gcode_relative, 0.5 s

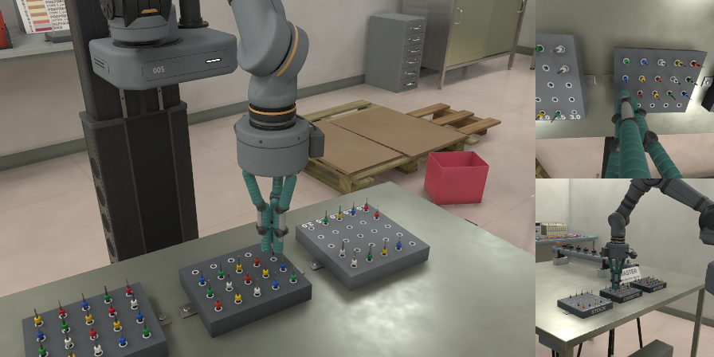R 597 -52 60, -1 0 -100, 61 -79 -1, 6. Camera 1087 -406 484, -73 51 -46, 58 81 -1

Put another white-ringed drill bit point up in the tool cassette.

G91 G1 X0.6 Y0.1 Z-15.3 A0.0 B0.0 C0.0 S0.0
